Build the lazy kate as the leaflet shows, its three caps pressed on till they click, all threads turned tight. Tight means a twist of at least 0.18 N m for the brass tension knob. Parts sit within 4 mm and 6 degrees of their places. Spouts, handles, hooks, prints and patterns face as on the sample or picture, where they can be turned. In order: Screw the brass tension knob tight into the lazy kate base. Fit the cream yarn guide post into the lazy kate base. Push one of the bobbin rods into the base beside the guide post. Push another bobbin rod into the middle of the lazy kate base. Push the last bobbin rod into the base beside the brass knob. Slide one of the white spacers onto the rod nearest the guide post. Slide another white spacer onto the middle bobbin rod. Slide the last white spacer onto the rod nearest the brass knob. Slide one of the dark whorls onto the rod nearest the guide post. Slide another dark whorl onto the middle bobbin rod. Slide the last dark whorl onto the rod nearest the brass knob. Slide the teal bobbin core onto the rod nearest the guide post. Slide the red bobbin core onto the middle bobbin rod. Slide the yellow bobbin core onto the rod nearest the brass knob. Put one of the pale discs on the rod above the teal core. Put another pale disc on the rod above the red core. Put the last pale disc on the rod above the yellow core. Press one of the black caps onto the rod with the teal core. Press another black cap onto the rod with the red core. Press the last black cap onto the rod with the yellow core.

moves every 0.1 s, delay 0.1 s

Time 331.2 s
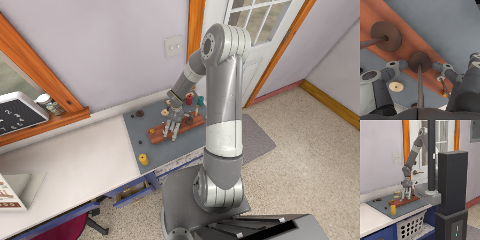C556 R496701379500600498459498409058t500458667i530622659m500540669r470619662e530549338 E485556

R501455499i500502498
R501450500
R500449501
R498449501
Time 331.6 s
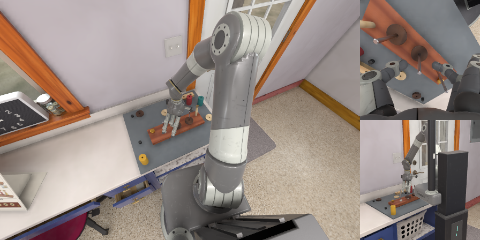C556 R496682379500600498459498409058t500458666i530621660m500540669r470623659e534538325 E485556

R493454502t500502497m500498495
R478476510t500502499m500498499
R462499519t500504499i500503498m500494499r500499501
R454513523t500501498i500505495m500499500r500502498
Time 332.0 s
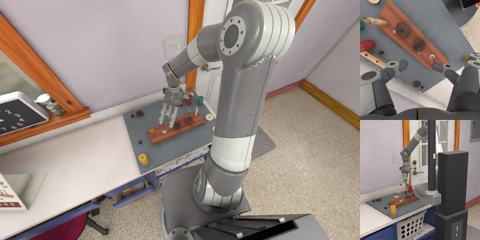C556 R486668384500600498459498409054t500460665i530620662m500537667r470623659e531537323 E485556

R455516521t500501500i500504496m500496498r500500499
R457519518501500501500t500503500i500499501m500494497r500497502
R458523519t500499499i500502498m500503500r500502498
R460527519t500501499i500500501m500500499r500504496
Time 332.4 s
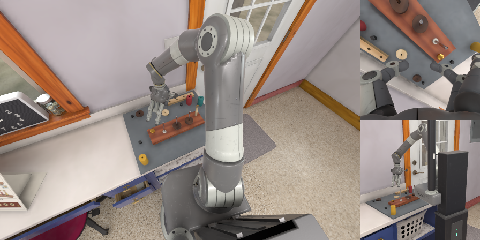C556 R469675391500600497459497409047t500462664i530623659m500533665r470618663e521548337 E485556

R461529518t500498498i500502498m500505499r500505496
R462529518m500502499r500505496
R461529518
R461530518r500504496
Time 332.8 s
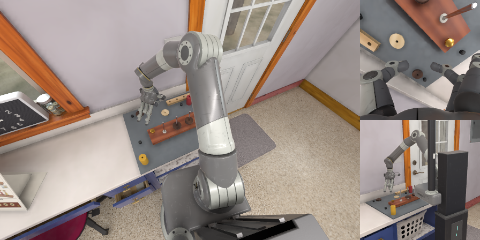C556 R452688399500600497459497409052t500461662i530624657m500536664r470621660e509563347 E485556

R462530518r500503497
R462529518r500503497
R463528517r500505496
R468525516
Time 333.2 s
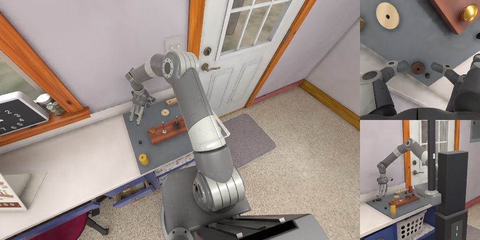C556 R435701407500600497459497409052t500461662i530625657m500537664r470621660e496582353 E485556

R474521513501500501500r500503497
R482514509
R489508506
R494504503
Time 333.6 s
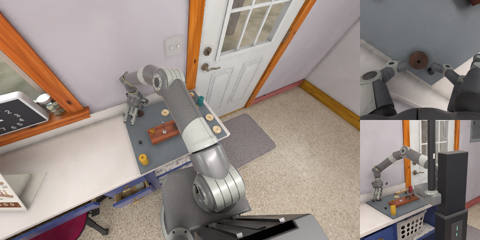C556 R425709412499600497459497409052t500461662i530625657m500537664r470625657e489593354 E485556

hold
hold
hold
hold
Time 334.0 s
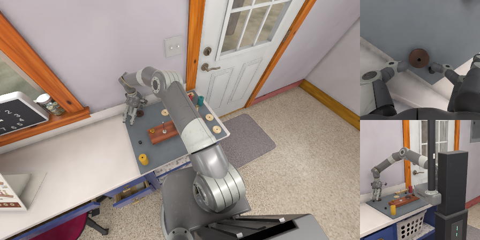C556 R424710412499600498459498409052t500461662i530625657m500537664r470625657e488594354 E485556

hold
R501507501
R501514501
R500515500
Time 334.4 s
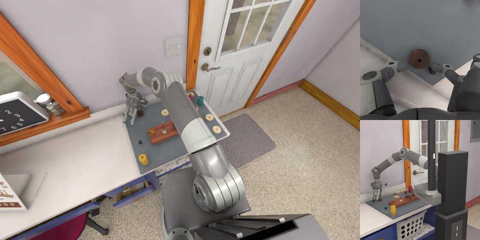C556 R424713412499600498459498409052t500461662i530625657m500537664r470625657e488596355 E485556

R500511500
R500506500
R500502500
hold
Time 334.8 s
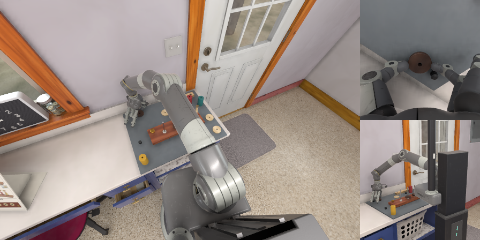C556 R424716412499600498459498409052t500461662i530625657m500537664r470625657e487598355 E485556

Rm500499499
Rt500503499i500498501m500497499r500499501
Rt500504499i500494505m500494499r500494505
Ri500493506m500495499r500493506
Rt500503499i500494505r500493506
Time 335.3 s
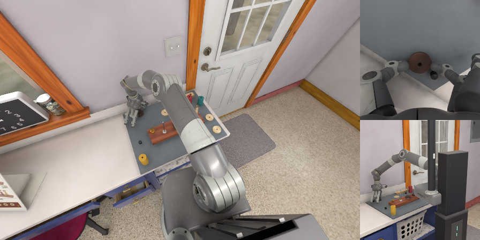C556 R424716412499600498459498409049t500462661i530620660m500535663r470621660e487598355 E485556

Ri500492506r500492506
Ri500493505r500493505
R500499500t500502499i500493505
R501491500m500496498r500495503
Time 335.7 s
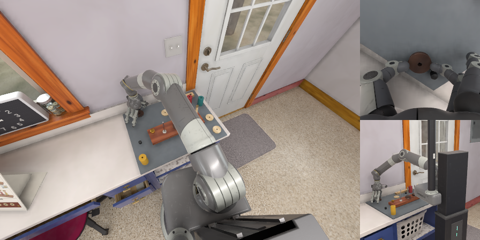C556 R424715412499600498459498409048t500463661i530612667m500534663r470612666e487598355 E485556

R502482498t500503499i500497502
R511473490500499500500i500496502m500495498r500495503
R521469480499498500500t500504498i500495503m500494497r500495503
R527469474499497500500t500505498i500493504m500493497r500494504
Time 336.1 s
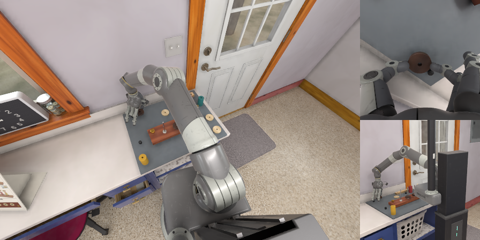C556 R430703407499600498461497408048t500462660i530607670m500534663r470607670e493585353 E485556

R529471472500496500500i500493504m500492497r500493504
R529472471500496500500t500506498i500492504m500491497r500492504
R530471470499497499500i500493504r500492504
R531471470499497499500i500494503r500494503
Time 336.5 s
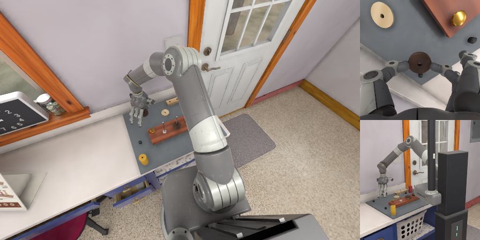C556 R441692395499600499465498406048t500463660i530599674m500534662r470599674e504565347 E485556

R530472471499496499500
R530472471499496499500
R529472471499497500500
R530473471499497500500
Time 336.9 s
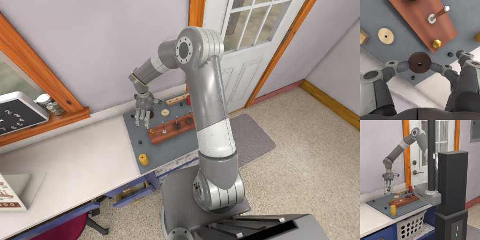C556 R456679381499600499471498404048t500463660i530596676m500534662r470596675e515548336 E485556

R529474472498497499500i500499501r500498501
R525479475498497499500
R521487480499497500500
R513498488
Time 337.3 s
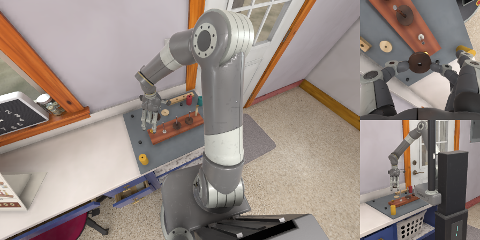C556 R467671371499600498475498403048t500463660i530595677m500534662r470595676e523538324 E485556

R505506495
R501507499
hold
hold
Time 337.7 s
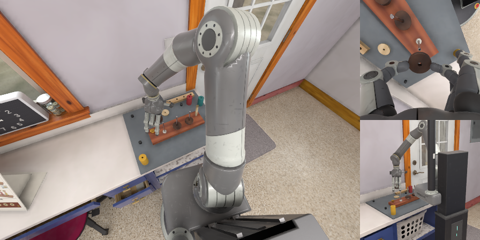C556 R468673370499600497475497403048t500463660i530595677m500534662r470595676e524538324 E485556

hold
hold
R508503498
R516505496
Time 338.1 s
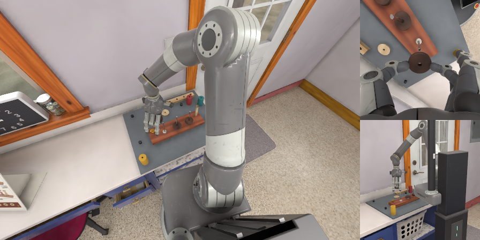C556 R469674370499600497475497403048t500463660i530595677m500534662r470595676e525538324 E485556

R517505497
R513505497
R507505498
R503504499
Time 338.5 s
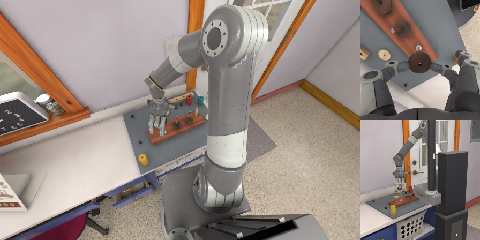C556 R475676369499600497475497403048t500463660i530595677m500534662r470595676e527537323 E485556

R501504500
R500505500
R499504500
R500503500
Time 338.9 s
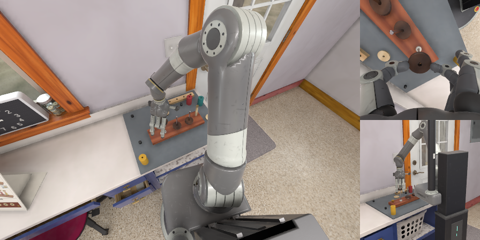C556 R475678369499600497475497403048t500463660i530595677m500534662r470595676e526538324 E485556

R500502500
hold
hold
hold
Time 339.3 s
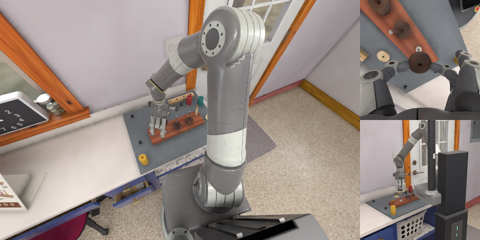C556 R475678369499600497475497403048t500463660i530595677m500534662r470595676e526538324 E485556

R500505501
R500512502
R499521502
R500528501
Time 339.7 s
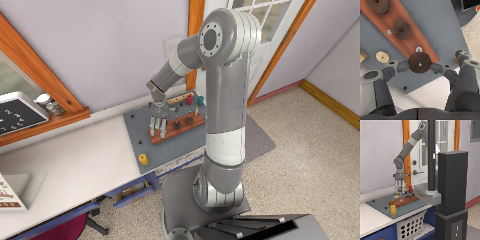C556 R474684369499600497475497403048t500463660i530595677m500534662r470595676e525541328 E485556

R500532500
R500533500
R500532500
R500529500
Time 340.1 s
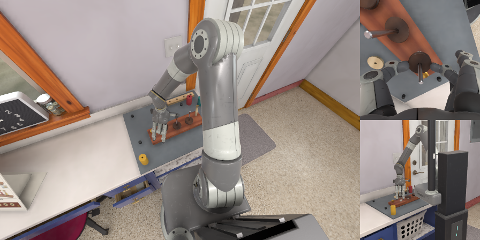C556 R474700369499600497475497403048t500463660i530595677m500534662r470595676e521549337 E485556

R500521499
R500513499t500504499m500493497
R501507500t500501499m500498499
Rt500499501m500501502
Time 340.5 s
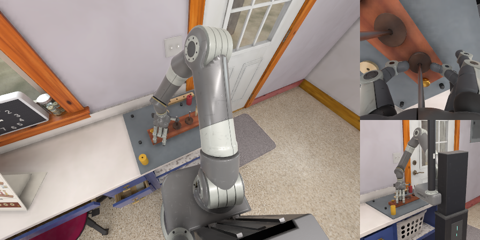C556 R475705369499600497475497403049t500462660i530595677m500534662r470595676e518553341 E485556

R500500500t500498502m500502504
Rt500496506m500504506
Rm500503505
hold
